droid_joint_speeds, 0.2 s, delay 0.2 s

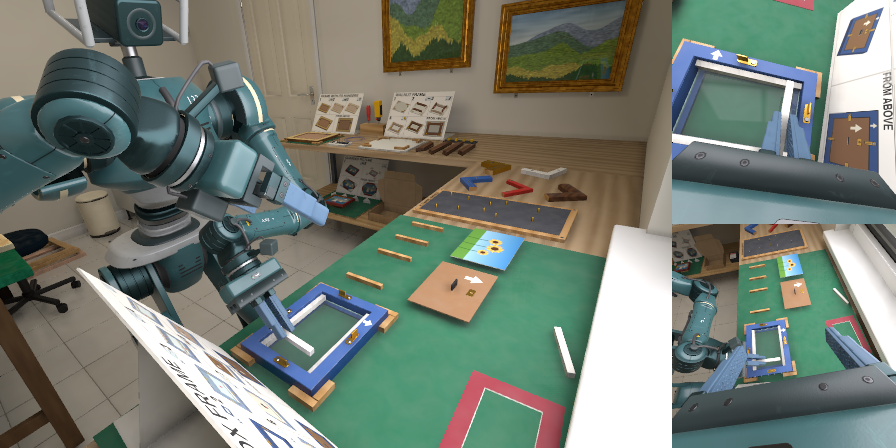R joints 82 38 -60 78 -66 80 -53, 548 -105 342, 3 74 -67, 100 2 7, 110. L joints 38 4 -72 100 -1 -96 -108, 443 -57 68, 65 0 -76, 0 -100 0, 10. Torso joints 383. Base. Camera 857 -357 496, -60 68 -42, 77 63 -9

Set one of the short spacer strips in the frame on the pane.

[0.00, 0.00, 0.00, 0.00, 0.00, 0.00, 0.00, 0.00, -0.03, 0.00, -0.04, -0.06, -0.04, 0.07, 0.03, 1.00, 0.000, 0.000, 0.000, 0.00]
